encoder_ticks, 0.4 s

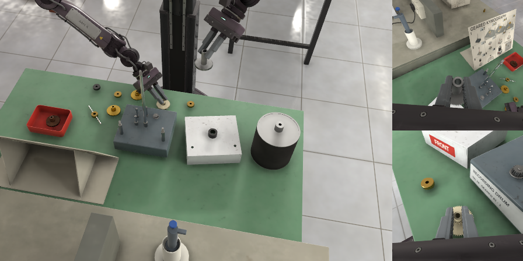R joints 43 41 -112 102 12 -16 -133, 336 25 793, 34 69 -64, 89 -45 -1, 13. L joints 94 87 -75 135 -54 0 -73, 480 201 1209, 62 -45 -64, -59 -81 0, 17. Torso joints 817. Base. Camera 1376 309 2025, -59 -8 -80, -18 98 4
2543,2515,768,3211,2184,1865,537,13,3117,3035,1191,3581,1428,2053,1214,17,817,0,0,2048

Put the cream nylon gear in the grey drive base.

2572,2561,792,3306,2160,1798,560,0,3117,3036,1192,3582,1428,2053,1214,0,817,0,0,2048
